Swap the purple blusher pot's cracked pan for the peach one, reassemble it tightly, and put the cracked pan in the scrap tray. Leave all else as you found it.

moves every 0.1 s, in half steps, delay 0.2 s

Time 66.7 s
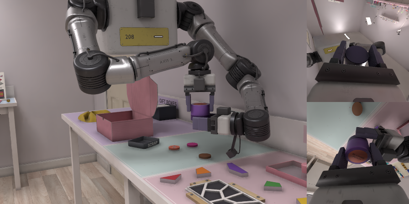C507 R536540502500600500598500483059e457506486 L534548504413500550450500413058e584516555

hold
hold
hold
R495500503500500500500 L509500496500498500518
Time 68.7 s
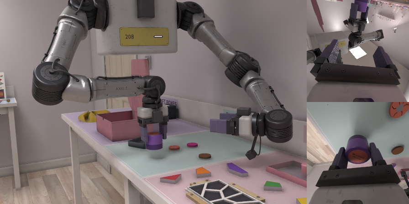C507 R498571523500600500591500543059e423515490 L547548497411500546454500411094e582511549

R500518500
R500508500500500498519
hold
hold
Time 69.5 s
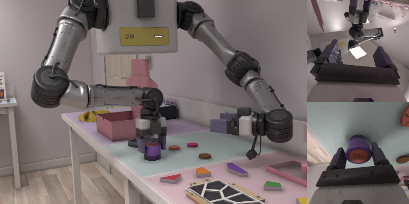C507 R497577524501600500590500544077e423516492 L548548497411500546454500411094e582511549

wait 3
R500488500
R500476500
R500464498
R502458500500498500500
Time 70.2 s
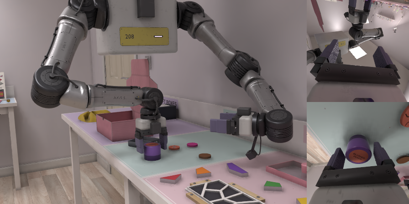C507 R497575524500600500590500543078e423516491 L548548497411500546454500411094e582511549

R505462503500484500500
R508472509500470502500
R513484516500464502500
R518492521500462500500e534490487
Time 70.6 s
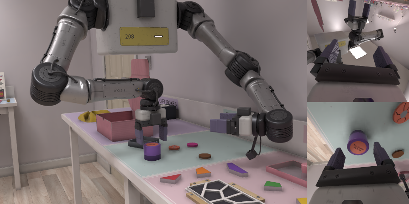C507 R497568524500600500587500550078e424513489 L548548497411500546454500411094e582511549

R519498523500462500500
R519500523500462500500
R519502523500464500500
R519504523500464500500
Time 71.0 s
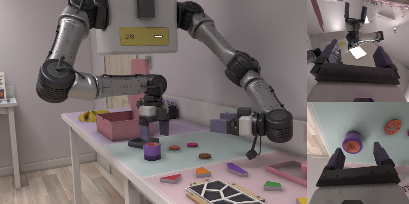C507 R501566528500600500570500572078e432512487 L548548497411500546454500411094e582511549

R518504521500462500500
R518504521500462500475
R519506523500462500500
R519506523500464500500
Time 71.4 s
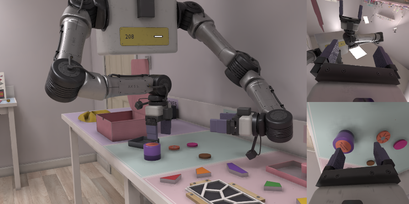C507 R505567533500600500545500589078e439511487 L548548497411500546454500411094e582511549

R519504523500464500500e540490496
R518504521500462500500
R520504520500462500500
R521504522500462500500
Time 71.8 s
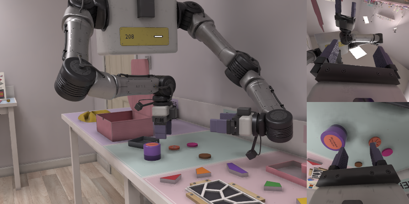C507 R509568537500600500523500597053e447510486 L547548497411500546454500411094e582511549

R519504523502462500500
R517506523502464500500
R519506523500464500500
R521504522500462500500
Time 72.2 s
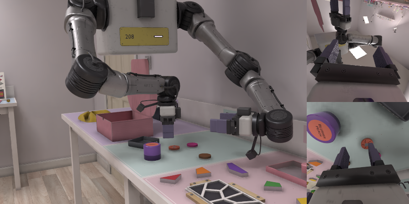C507 R513569543500600500492500600053e455509487 L548548497411500546454500411094e582511549

R521504522500462500500
R516504519500466500500
R509504513500478500500
hold
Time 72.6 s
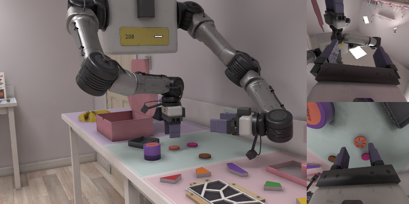C507 R517570547500600500466500594053e462507489 L548548497411500546454500411094e582511549

hold
hold
R500520502
R500542502e502512512
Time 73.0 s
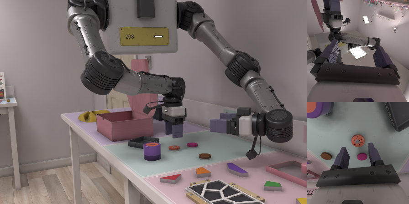C507 R518570548500600500463500593053e463507489 L548548497411500546454500411094e582511549

R500552502
R500546500
R500536500
R500522500500500500497
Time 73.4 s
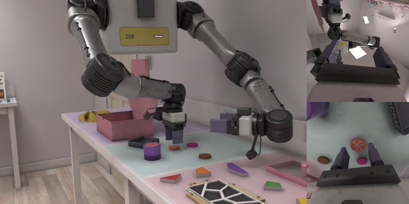C507 R518580548500600500463500593053e463510491 L548548497411500546454500411094e582511549

R500510500500500500496
R500502500500498500500
R500500500500498500497
hold
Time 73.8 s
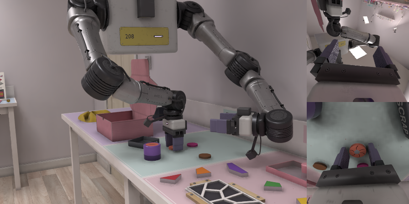C507 R518583548500600500462500593049e463512492 L548548497411500546454500411094e582511549

R500500500500500500497
hold
R500498500500500500497
hold
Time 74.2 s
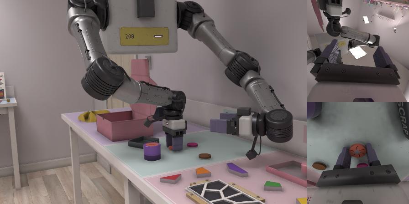C507 R518583548500600500462500592043e463512492 L548548497411500546454500411094e582511549

hold
hold
R500492500
R498478500
R493458504500494500500
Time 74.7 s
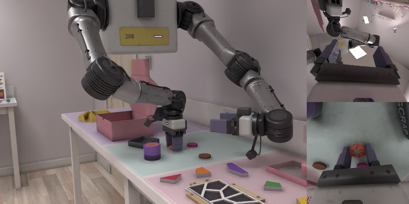C507 R518582548500600500462500592041e463511492 L548548497411500546454500411094e582511549

R481448508500488500500
R459456520500478500500
R437472533500470500500
R423488542500466500500e490496492
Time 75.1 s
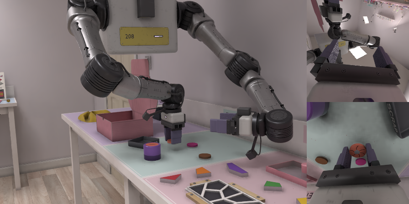C507 R515574549500600500457500590041e462508489 L548548497411500546454500411094e582511549

R421496544500464500500
R423500544500464500500
R423500544500464502500
R430502537500470502500
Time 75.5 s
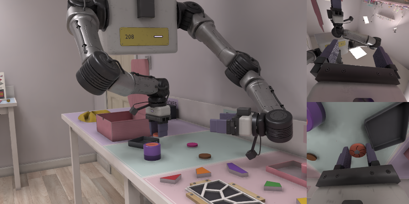C507 R498571559501600500433500574041e460508488 L548548497411500546454500411094e582511549

R447502529500476500500
R471500516500486500500
R489500506
R500500500
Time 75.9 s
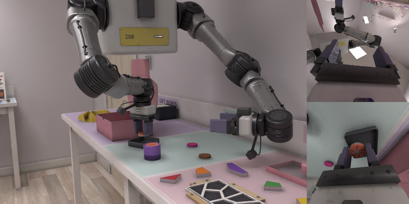C507 R486571565500600500421500562041e459510489 L547548497411500546454500411094e582511549

hold
R500502500
R500518500e486514509
R500534502e471528516
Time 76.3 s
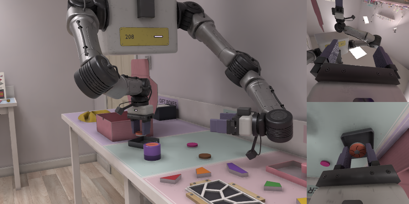C507 R486572565500600500421500561041e459510489 L548548497411500546454500411094e582511549

R498542502e469530517
R500540500e469528517
R500530498e470524514
R500518500500500500507e476518511
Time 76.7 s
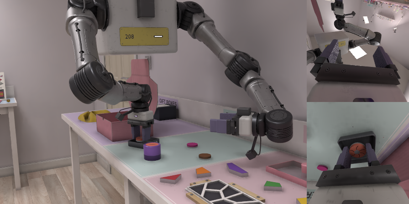C507 R486579565500600500421500561041e453516492 L547548497411500546454500411094e582511549

Re487510507
hold
hold
hold
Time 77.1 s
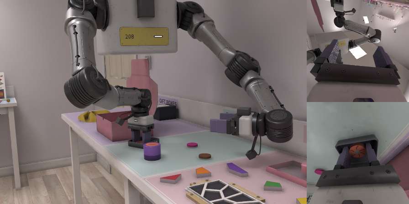C507 R486582565500600500421500561041e450518494 L548548497411500546454500411094e582511549

hold
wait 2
R500488500 L500492500
R500474500500500500540 L500482500
R500458500500500500540 L502470500
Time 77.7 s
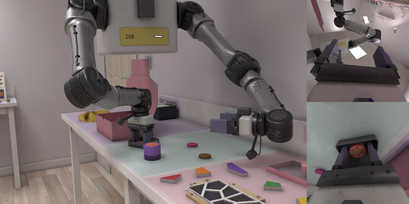C507 R486581565500600500421500561048e450518494 L547547497411500546454500411094e583511549

R500446498500500500540 L502458500
R500436500500500500540 L500448500e536488515
R500432500498500500540 L500446500e535484513
R502444500498500500532 L502456500
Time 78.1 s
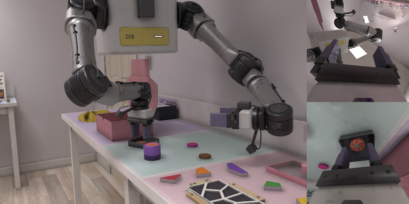C507 R486570565500600501421500561062e451515492 L547539497411500546454500411094e589510553

R502458500 L500468500
R498478500 L500482500
R498492500
hold
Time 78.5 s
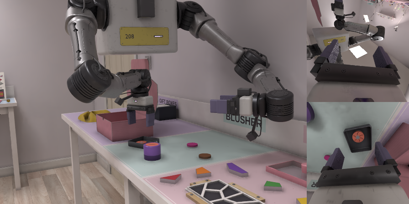C507 R486561565500600500421500561094e454513490 L548532497411500546454500411094e593508554

hold
hold
hold
hold
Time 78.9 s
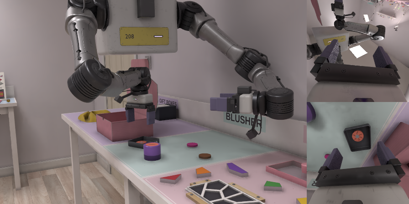C507 R486560565500600500421500561094e454513490 L548532497411500546454500411094e593508554

hold
hold
hold
hold
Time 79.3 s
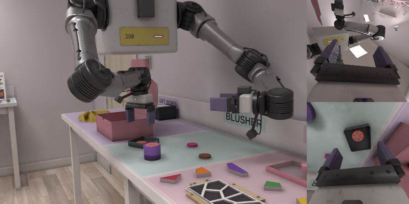C507 R486561565500600500421500561094e454513490 L548532497411500546454500411094e593508554

done
